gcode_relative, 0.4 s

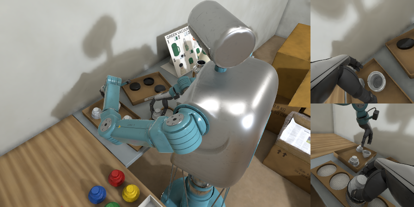R 339 -74 932, -4 46 -89, 100 7 0, 43, tips 17 15 124, 22 72 125, 4 74 125. L 596 8 965, -2 -10 -99, -99 16 0, 86, tips 15 4 125, 21 -97 126, 4 -97 125. Base. Camera -115 601 1796, 41 -59 -70, -83 -56 -1

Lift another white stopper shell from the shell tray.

T1 G91 G1 X0.1 Y-0.2 Z-18.8 A-0.3 B-1.2 C0.0 S27.6
T2 G91 G1 X3.8 Y-17.0 Z-24.6 A0.0 B0.0 C0.0 S64.5
T2 M100 (thumb) 0.1 -9.2 0.6
T2 M100 (index) 0.1 6.6 0.7
T2 M100 (middle) 0.0 4.4 0.0
